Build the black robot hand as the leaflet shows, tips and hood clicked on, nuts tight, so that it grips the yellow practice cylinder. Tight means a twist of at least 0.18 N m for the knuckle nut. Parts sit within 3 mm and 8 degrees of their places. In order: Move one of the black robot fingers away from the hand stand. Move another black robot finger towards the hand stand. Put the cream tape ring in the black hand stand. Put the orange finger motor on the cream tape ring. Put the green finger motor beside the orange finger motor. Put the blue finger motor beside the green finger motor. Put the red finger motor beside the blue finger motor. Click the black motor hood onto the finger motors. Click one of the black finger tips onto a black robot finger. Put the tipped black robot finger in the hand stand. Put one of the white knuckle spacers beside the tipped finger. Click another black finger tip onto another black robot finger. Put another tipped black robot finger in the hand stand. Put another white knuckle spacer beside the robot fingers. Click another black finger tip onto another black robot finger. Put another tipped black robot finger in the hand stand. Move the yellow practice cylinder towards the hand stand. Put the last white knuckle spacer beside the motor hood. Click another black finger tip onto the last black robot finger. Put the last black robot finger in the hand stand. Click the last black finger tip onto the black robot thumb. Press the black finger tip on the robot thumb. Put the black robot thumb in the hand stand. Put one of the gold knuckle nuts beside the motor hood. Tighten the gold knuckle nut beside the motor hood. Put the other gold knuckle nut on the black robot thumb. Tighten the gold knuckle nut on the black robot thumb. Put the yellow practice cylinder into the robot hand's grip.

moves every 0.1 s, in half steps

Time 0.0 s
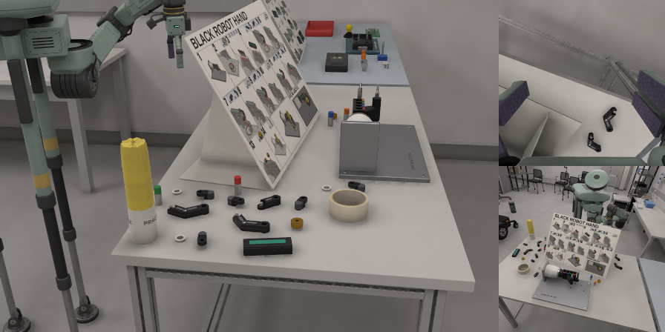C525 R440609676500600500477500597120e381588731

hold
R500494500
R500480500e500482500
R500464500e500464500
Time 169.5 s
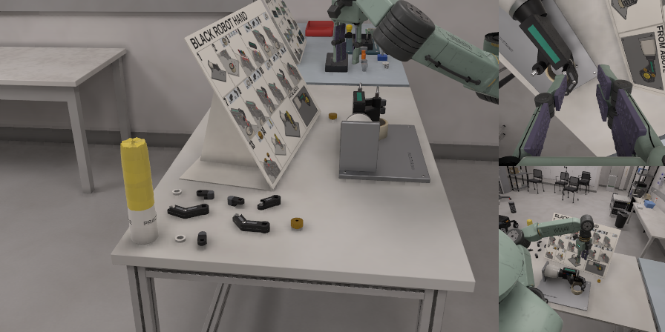C525 R562591616500600501427500568038e575558531

hold
B501503504
B505509515
B509517530
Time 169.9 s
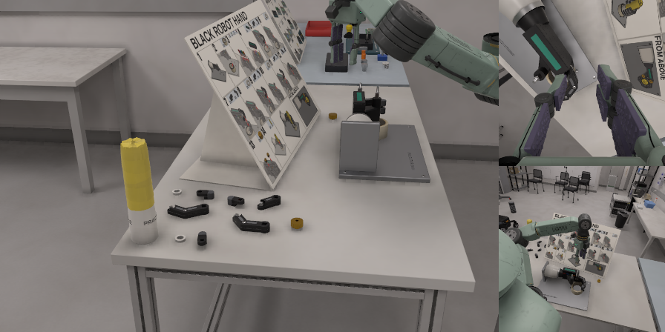C525 R558591611500600500425500566038e574558528

B514525545
B517532555
B519537563
B518537564
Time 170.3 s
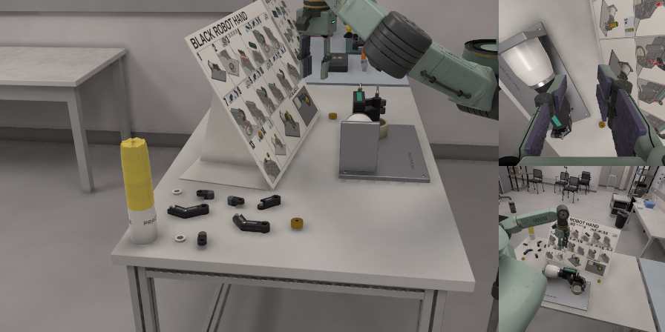C525 R533592576500600501415500552038e564558500

B517535561
B516532555
B514527546
B510519533
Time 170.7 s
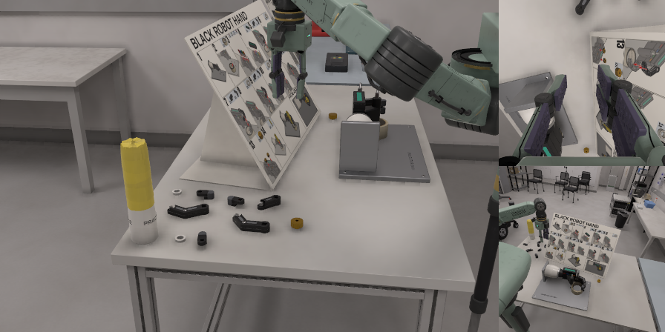C525 R519591545500600501408500540038e560558469

B505509517
hold
hold
hold
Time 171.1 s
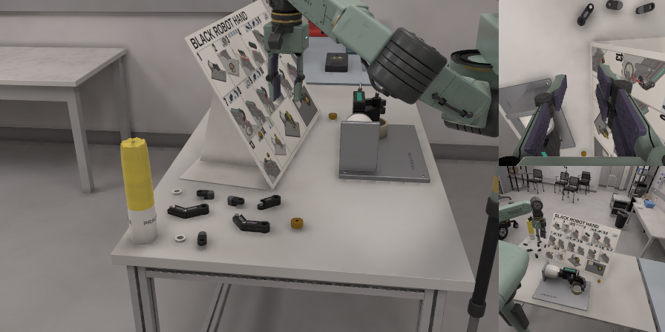C525 R517591539500600501407500537038e559558464

hold
hold
hold
R489504496500502500500
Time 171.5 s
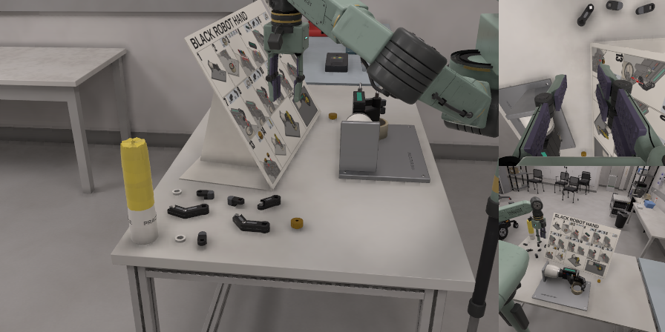C525 R516591539500600501407500537038e559558464

R475512490500506500500
R455526481500512500500
R437538473500516500500
R420548467500520500500
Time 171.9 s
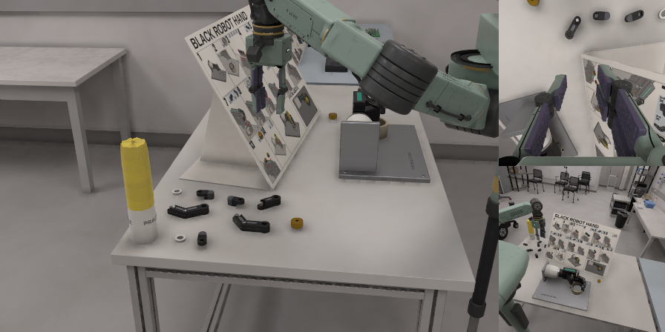C525 R505598534501600501411500546038e557563464

R405556464499524502500
R397562466499526502500
R396564477499526502500e463528527
R397562491499524502500e460514541
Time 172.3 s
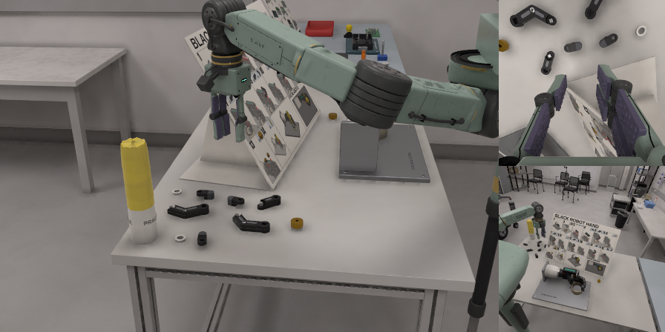C525 R486609528501600501420501560038e549570468

R396558504500524504500e455520550
R396558516500526504500
R395560525499526502500
R409552526499522502500
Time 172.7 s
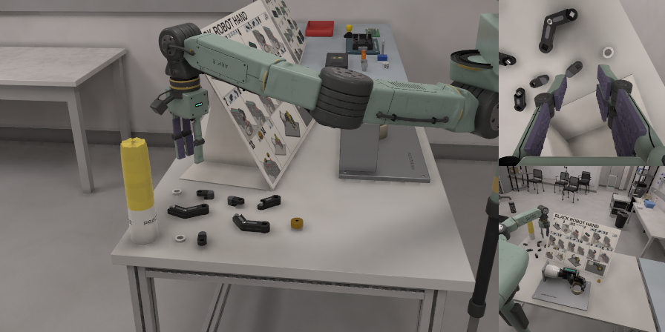C525 R464622531502600500433501574038e537576482

R424544523500518504500
R446530517500512504500
R466518511500508504500
R484508504
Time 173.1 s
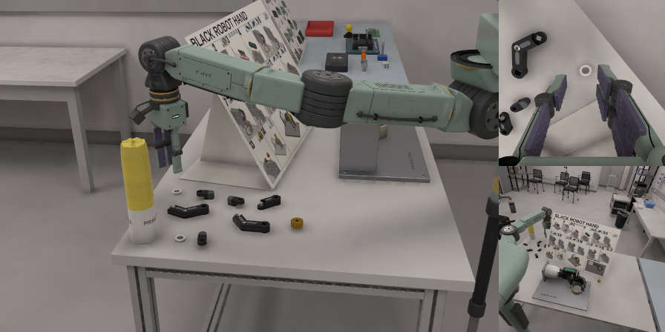C525 R451630535501600500441500581038e531581495

R495502501
hold
hold
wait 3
R501500503
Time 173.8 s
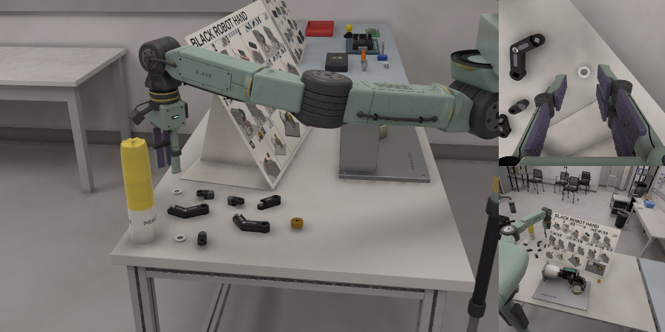C525 R451630535500600500441500581038e531581495

hold
hold
hold
R501510503
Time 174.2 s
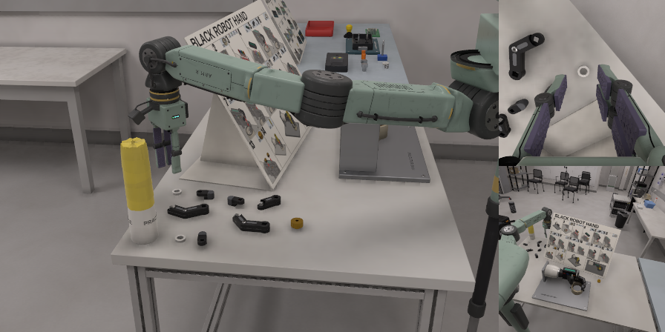C525 R451630535500600500441500581038e531581495

R501522503
R501538503
R501550505
R501556505
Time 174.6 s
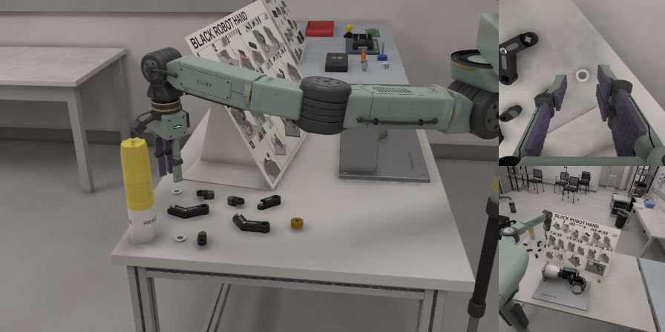C525 R451636536500600500441500581038e531585494

R501550503500502500500
R500538500
R500524500
R500512500
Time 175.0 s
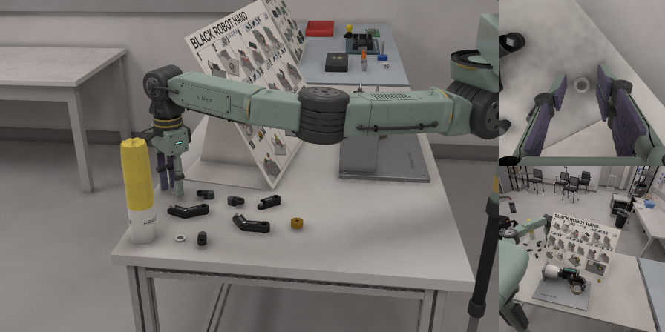C525 R451646536500600500441500581038e531589493

hold
hold
R500498500500500500462
hold
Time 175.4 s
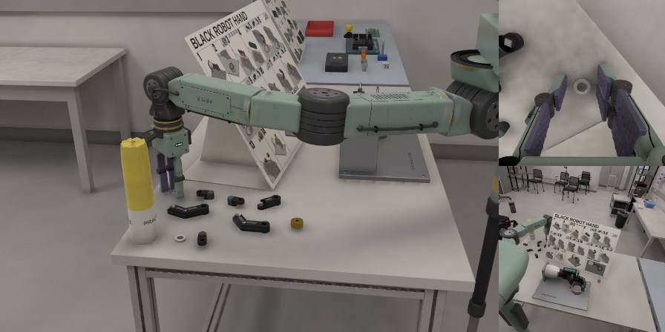C525 R451646536500600500441500581036e531589493

R500500500
hold
hold
hold
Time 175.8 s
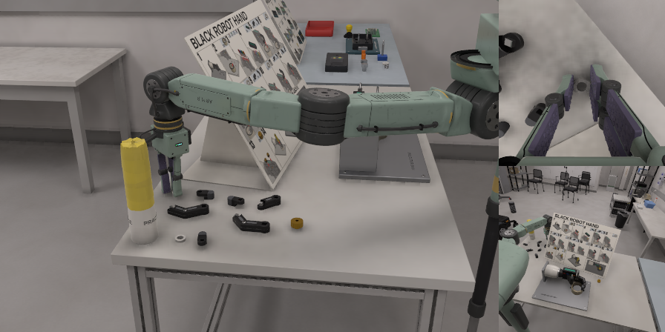C525 R451646536500600500441500581020e531589493

hold
hold
R500490500
R500478500
R503458499500502500500
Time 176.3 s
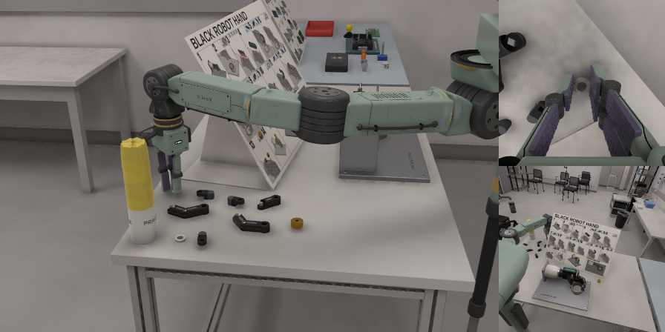C525 R451644536500600500441500581020e531588493

R509442496500506500500
R522422490498512499500
R535408483501520498500
R549398475501528498500
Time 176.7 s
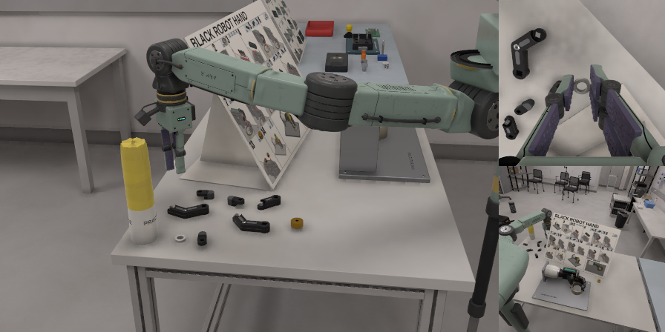C525 R456628534499600500449500586020e533580489

R559396470501536498500
R565396468499538497500
R570396471499540497500
R575412486499540497500
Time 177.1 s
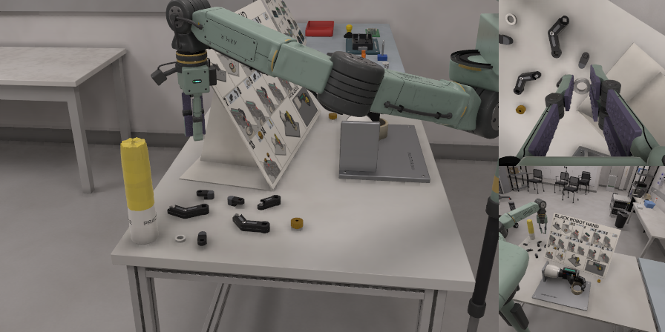C525 R469606528499600500475500597020e542568479

R580430502501540498500
R589454526501540498500e527486469
R597476544499540497500e517496478
R606490561499542497500
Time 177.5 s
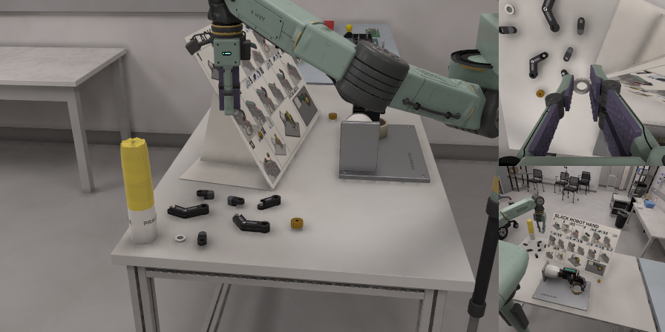C525 R488595533499600500505500600020e548564472

R606498568499540497500
R609500572502538497500
R610502573502540497500
R608502569502540497500
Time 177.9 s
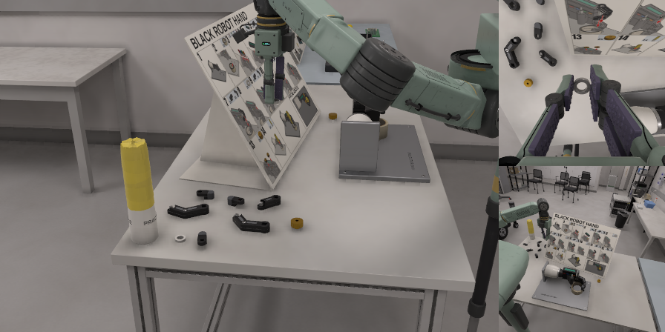C525 R512594548499600500534501594020e550563471

R609500572501540498500
R607500571501540498500
R610500573499540497500
R609500572500540496500e471490555
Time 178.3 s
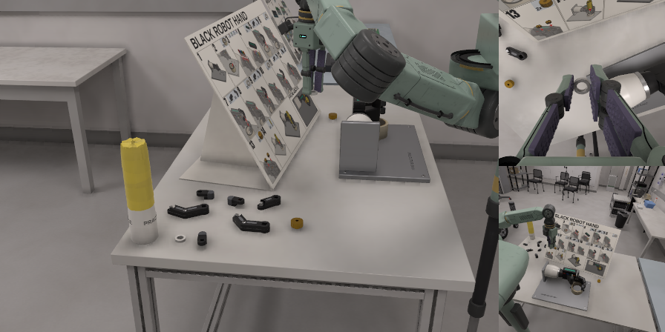C525 R532594561499600499557501582020e546560478

R609500575502540497500e470488564
R609502575501540498500e471484571
R606502573501538498500
R597504579502540497500
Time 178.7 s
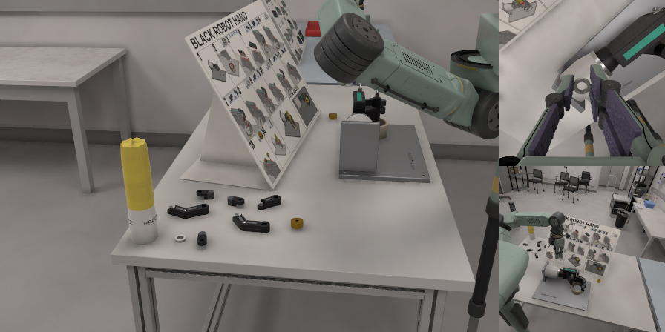C525 R558595578499600499581501559020e540556494

R579508587502540497500
R554516598501540498500e470506619
R531522606503540499500e466534631
R513526605503536499500e475538619
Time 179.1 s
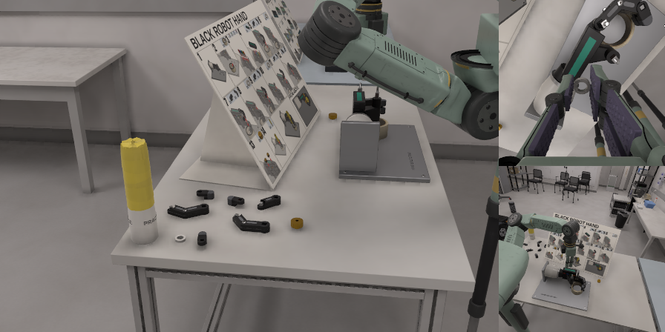C525 R570598599500600499595500533020e534557519

R502526593503530499500
R499520569503520499500
R498512543502512501500
R499506522502506501500
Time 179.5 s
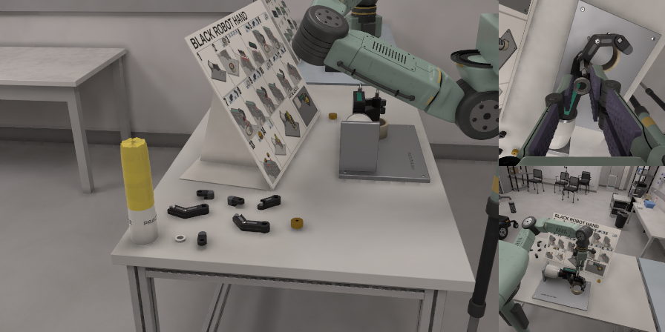C525 R571602614500600499599500517020e533560534

hold
hold
hold
R502504501
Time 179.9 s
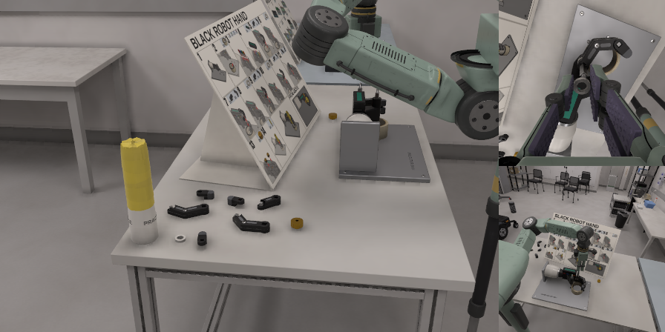C525 R571602615500600500599500516020e533560535

R502508501
R502518504
R502526504
R502530501501502498500
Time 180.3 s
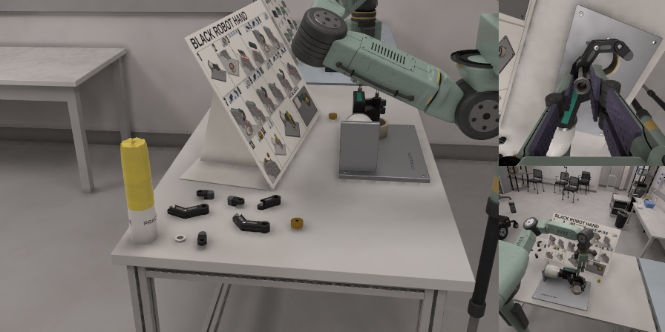C525 R571606615500600500599500516020e533562536

R500528500
R500518500502500501500
R502510501
R500506500
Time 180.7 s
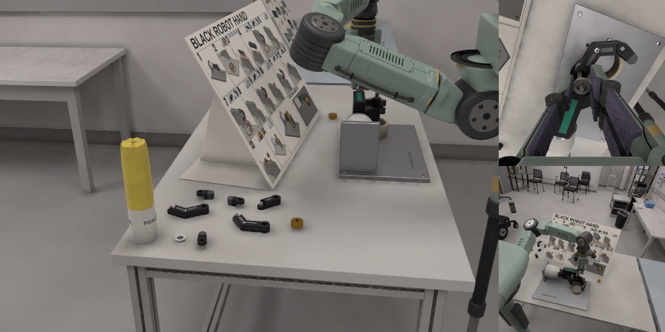C525 R571610615500600501599500515020e532564535

hold
hold
hold
R500510500
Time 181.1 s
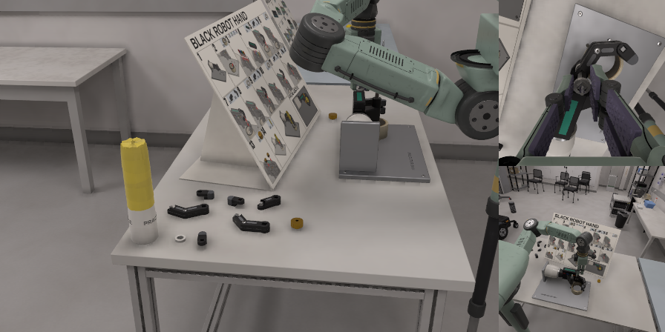C525 R571610615500600501599500515020e532564535

R500522500
R500536500
R500542500
R500534500
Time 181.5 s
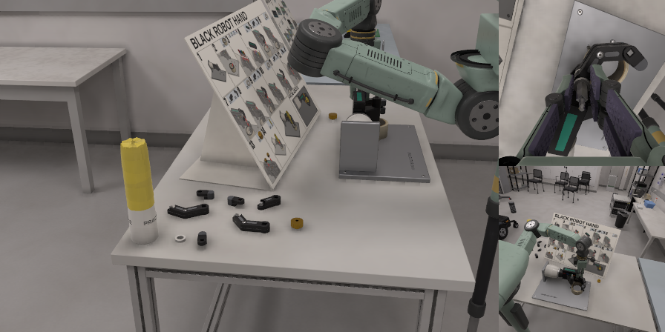C525 R571618615500600500599500515020e531567535

R500518500
R500506500
hold
hold
R500500500500500500514
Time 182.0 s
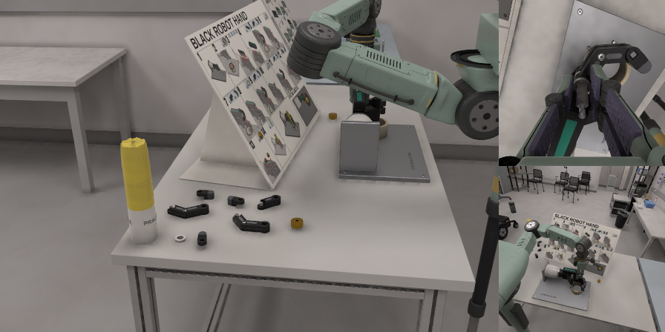C525 R571620615500600501599500515020e530568535

R500500500500500500507
hold
hold
R502500501
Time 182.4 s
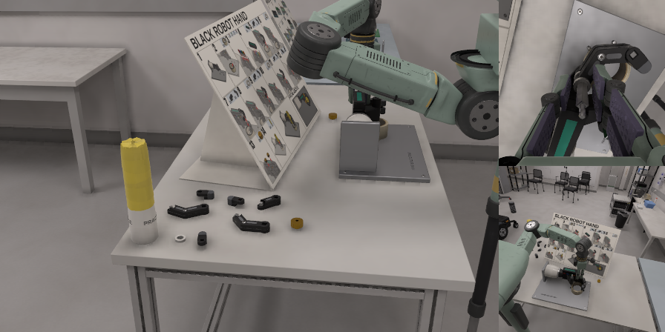C525 R571620615500600501599500515027e530568535

hold
R501500503
R501500503
hold
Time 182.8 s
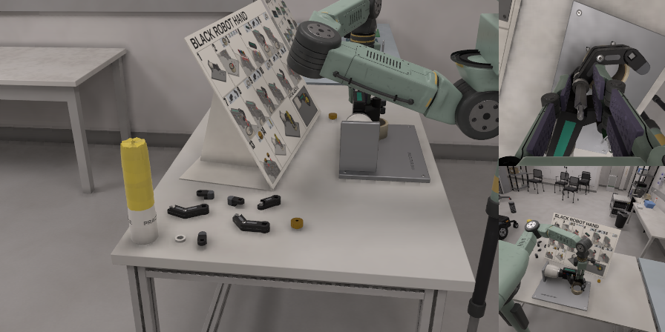C525 R571620616500600501599500515027e531568535

hold
R500490500
R500478500
R500462500
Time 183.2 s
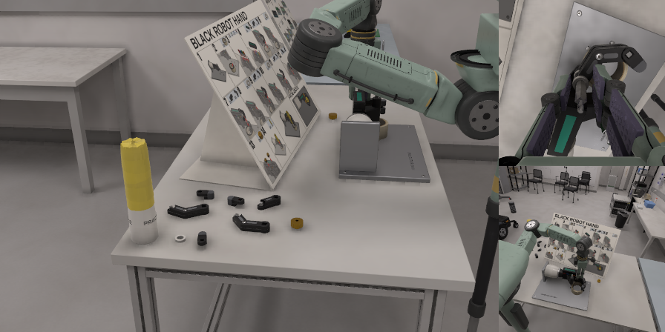C525 R571617616500600501599500515027e531567535

R501446498
R498432496500502500500e509478501
R493432489498506499511
R481448473498516499500
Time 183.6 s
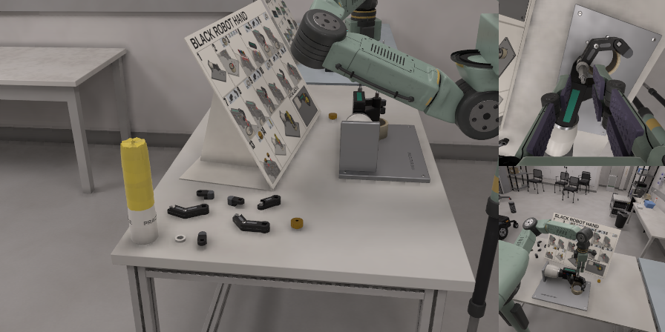C525 R570602614500600500599500512029e533562535

R466468455500528500500
R450496430500542500500
R437516413499552502500e488530401
R430526402499558502500e503514375
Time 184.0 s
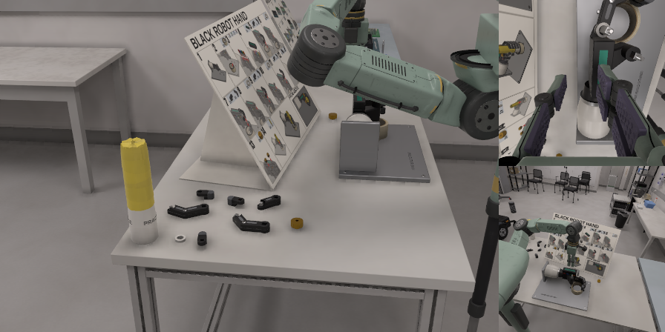C525 R561602601500600501599500484038e530567519

R429530399499560502500e517506367
R431530400498562499500e525510376
R427532398498562499500e534512377
R426532400500562500500e545510383
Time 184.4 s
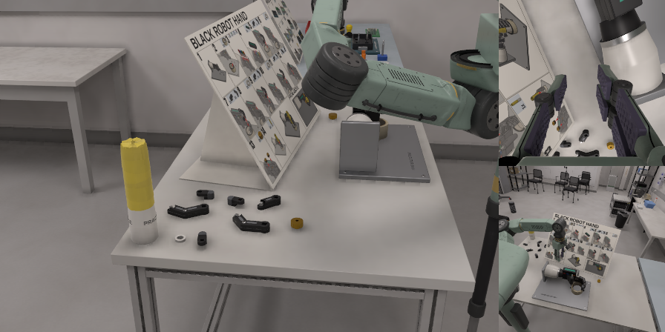C525 R543609576501600501578500437038e535569491

R426530397499562502500e553506392
R431530400497560501500e551514407
R430530402497562501500e550520418
R425530401499562502500e555510425
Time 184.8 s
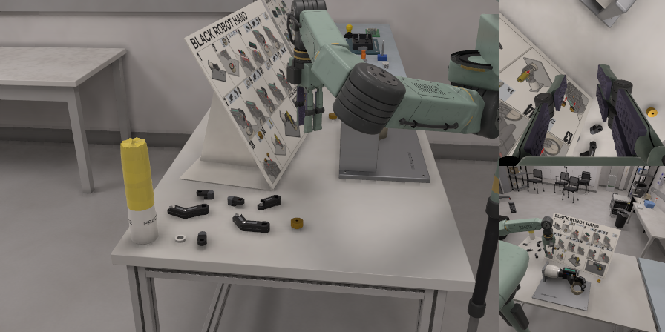C525 R528616554501600501542500409038e547573470

R423530402499562502500e551510435
R419530409499562502500e542504455
R411530418499562502500e523518472
R402528430499560502500e503532488
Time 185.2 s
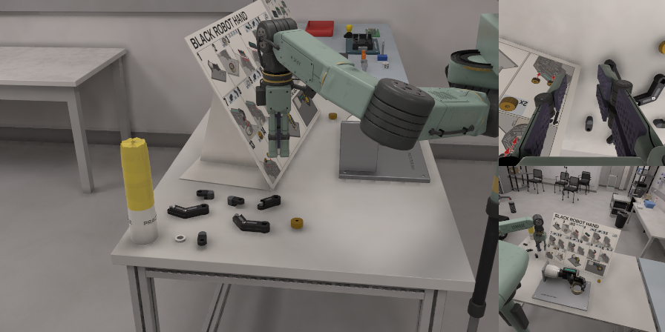C525 R512622536500600501502501400038e556576459

R399528439499560502500
R402528446499556502500
R417524456499546502500
R440514472498532503500
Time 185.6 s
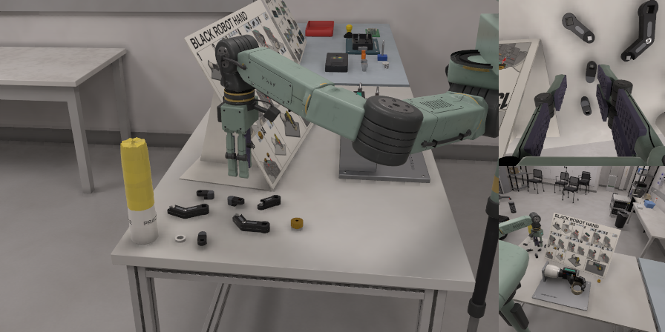C525 R490628523501600501461502408038e553583459

R462508485498520503500
R482504494499510502500
hold
R499500502
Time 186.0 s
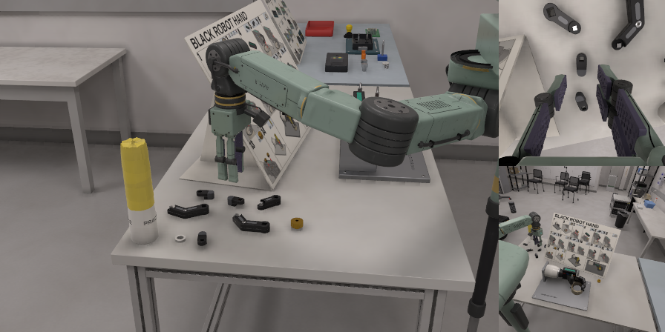C525 R487629522501600501455501411038e552584461

hold
hold
hold
R499508502
R500520500
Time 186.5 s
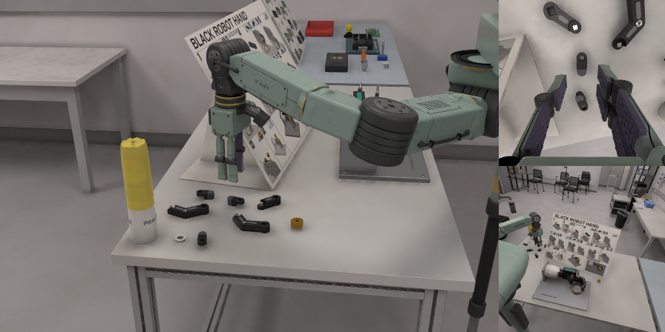C525 R487629522500600500455500411038e551584461

R500536500
R500548500499500502500
R500552500
R500548500
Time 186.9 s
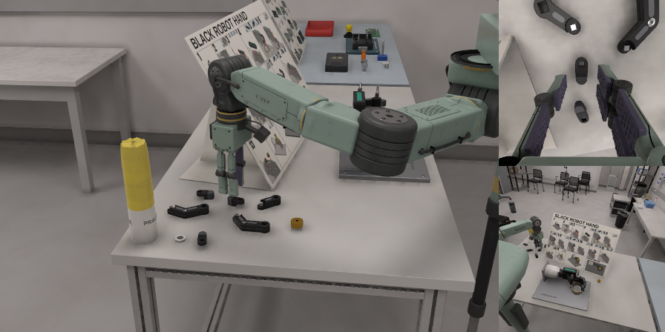C525 R487639522500600500455500411038e552589460

R500536500
R500524500
hold
R500502500
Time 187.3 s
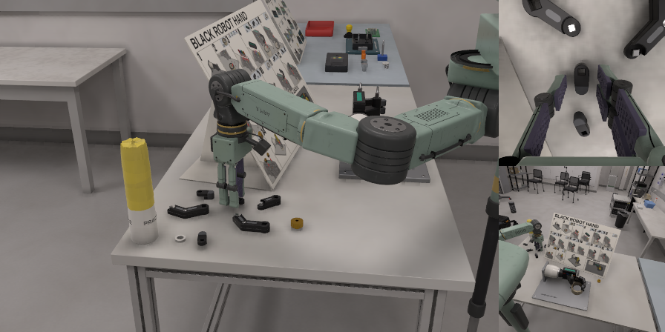C525 R487644522500600500455500411038e552592459

R500500500500500500462
hold
R500500500
hold
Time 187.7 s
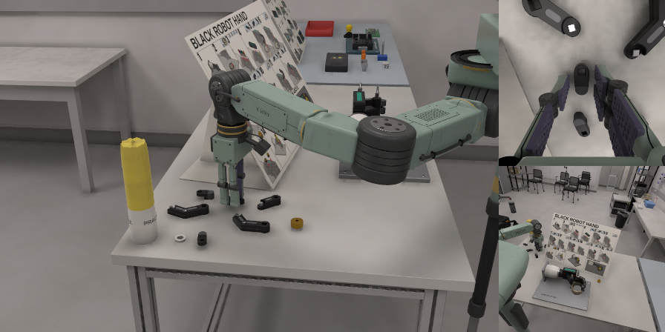C525 R487644522500600500455500411027e552592459

hold
hold
hold
hold
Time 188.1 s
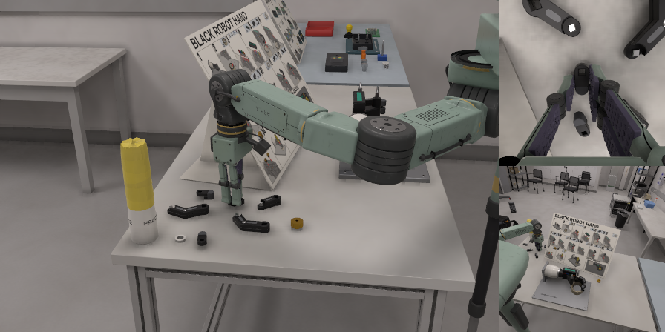C525 R487644522500600500455500411018e552592459

hold
hold
R500490500
R500478500500498500500
R500464500500494500500
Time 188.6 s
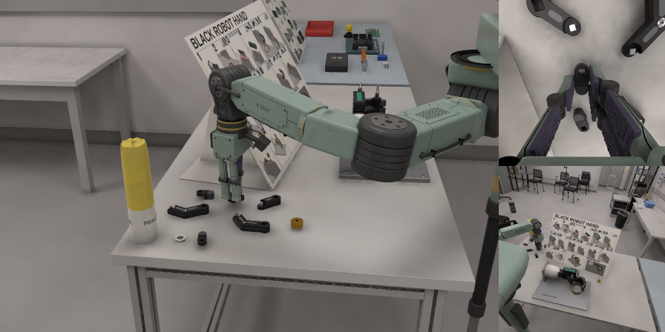C525 R487642522499600500455500411018e552591459

R501456498500486500500
R502458497500468500500
R501464494501450498500
R501480491501432498500
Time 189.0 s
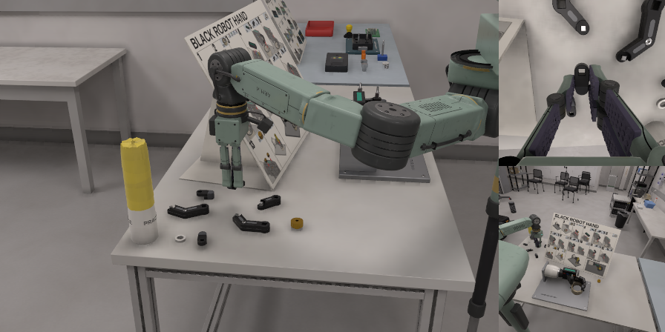C525 R487633521500600500477500403018e552585460

R501492491500418500500
R502500489500410500500
R502500489500408500500
R502500489500408500500
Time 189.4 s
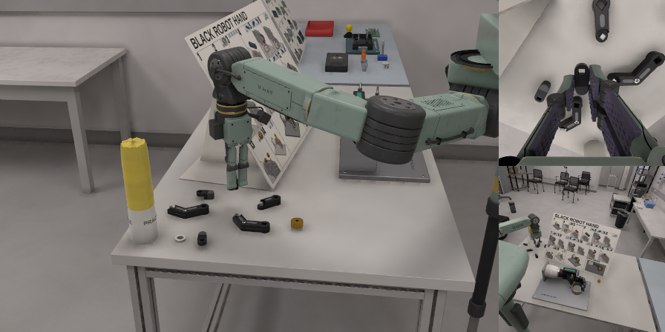C525 R487632519500600500548500413018e554583459

R502500489500408500500
R502500489500408500500
R502500489500408500500
R503500488500406500500
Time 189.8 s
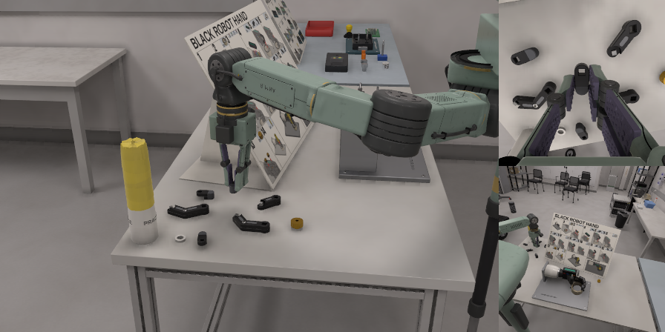C525 R488632517500600500590500457018e556579458

R502500489502408501500
R502500489502410501500e507494495
R502500489500410500500
R502500489500408500500
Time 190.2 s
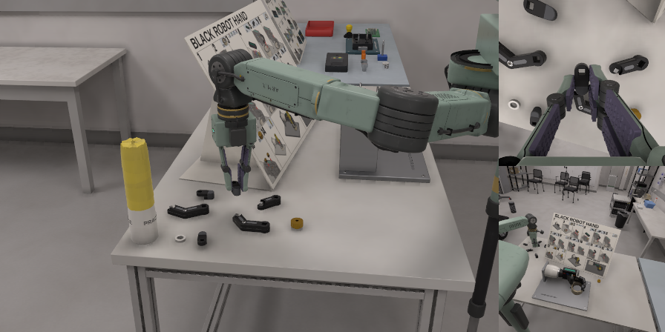C525 R488632514500600500594500533018e558577456

R502500489500408500500
R502500489500408500500
R502500489500406500500
R502502489500406500500
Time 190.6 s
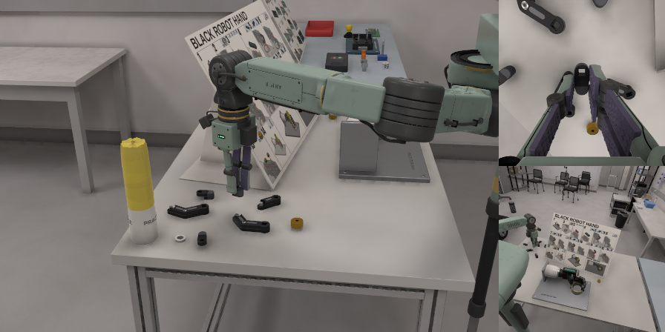C525 R488632512500600500558500581018e560573456

R501504491500408500500
R501506494500408500500
R502508492500406500500
R501508494502408501500
